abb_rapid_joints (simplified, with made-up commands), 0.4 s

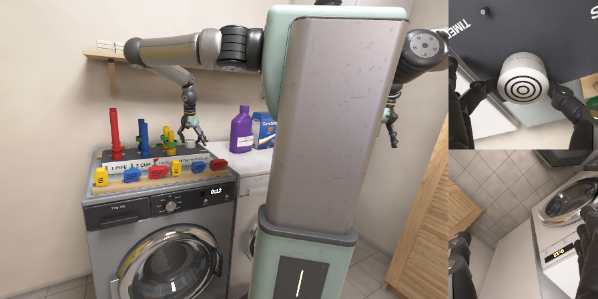R joints -24 111 19 142 -71 6 61, 325 -350 211, 0 -1 -100, 0 100 -1, 126, tips 0 -75 145, 23 74 147, 0 74 147, -23 74 147. L joints 80 83 -96 108 -66 -11 28, 446 480 102, 17 2 -99, -9 100 1, 52, tips 0 36 145, 23 -82 144, 0 -34 146, -23 -86 142. Torso joints 838. Base. Camera -610 156 409, 95 12 -30, 15 -99 6
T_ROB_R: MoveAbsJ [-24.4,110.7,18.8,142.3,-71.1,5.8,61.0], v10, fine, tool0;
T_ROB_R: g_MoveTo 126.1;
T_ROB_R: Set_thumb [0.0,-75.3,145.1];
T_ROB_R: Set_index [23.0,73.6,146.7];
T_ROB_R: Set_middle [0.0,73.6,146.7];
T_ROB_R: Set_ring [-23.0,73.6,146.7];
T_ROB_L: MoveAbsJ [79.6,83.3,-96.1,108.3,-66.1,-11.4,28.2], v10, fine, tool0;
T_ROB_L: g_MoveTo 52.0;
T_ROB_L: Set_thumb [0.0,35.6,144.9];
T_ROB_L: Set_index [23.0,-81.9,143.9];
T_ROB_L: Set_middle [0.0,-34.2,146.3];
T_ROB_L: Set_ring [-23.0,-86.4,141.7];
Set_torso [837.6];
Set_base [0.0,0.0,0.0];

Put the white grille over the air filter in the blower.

T_ROB_L: MoveAbsJ [79.5,83.5,-96.1,108.8,-65.7,-12.0,28.2], v10, fine, tool0;
T_ROB_L: g_MoveTo 54.1;
T_ROB_L: Set_thumb [0.0,36.6,144.9];
T_ROB_L: Set_index [23.0,-81.6,144.1];
T_ROB_L: Set_middle [0.0,-34.8,146.8];
T_ROB_L: Set_ring [-23.0,-87.4,141.2];
